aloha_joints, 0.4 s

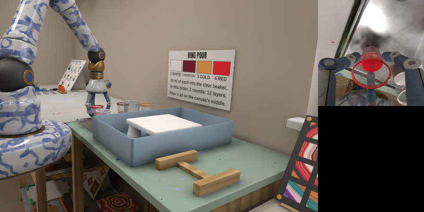R joints -47 20 -20 123 11 40 109, 384 182 51, -1 0 -100, 0 -100 0, 48, tips 0 -31 147, 28 16 147, -27 16 147. Torso joints 467. Base. Camera 5 -863 290, 56 81 -18, 83 -56 4
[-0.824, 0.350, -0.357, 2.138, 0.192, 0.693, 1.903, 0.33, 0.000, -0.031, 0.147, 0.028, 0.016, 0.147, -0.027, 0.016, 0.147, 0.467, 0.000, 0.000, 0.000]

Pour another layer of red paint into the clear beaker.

[-0.823, 0.351, -0.357, 2.138, 0.192, 0.693, 1.903, 0.22, 0.000, -0.021, 0.144, 0.016, 0.009, 0.143, -0.016, 0.009, 0.143, 0.467, 0.000, 0.000, 0.001]
